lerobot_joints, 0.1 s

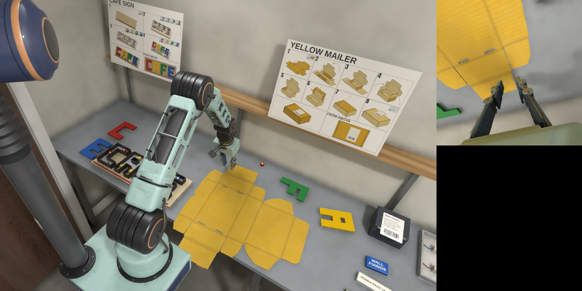R joints -8 48 -2 96 0 22 7, 620 60 850, 25 0 -97, 0 100 0, 33. Torso joints 394. Base. Camera -203 -332 1760, 66 36 -66, 52 -85 5
{"j1.pos": -8.4, "j2.pos": 48.1, "j3.pos": -2.5, "j4.pos": 96.0, "j5.pos": 0.1, "j6.pos": 21.8, "j7.pos": 6.8, "grip.pos": 24, "t1.pos": 393.9, "forward.pos": 0.0, "left.pos": 0.0, "turn_left.pos": 0.0}

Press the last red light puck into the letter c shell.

{"j1.pos": -2.4, "j2.pos": 51.5, "j3.pos": -0.8, "j4.pos": 90.3, "j5.pos": -0.5, "j6.pos": 19.2, "j7.pos": 2.4, "grip.pos": 24, "t1.pos": 393.9, "forward.pos": 0.0, "left.pos": 0.2, "turn_left.pos": 0.0}
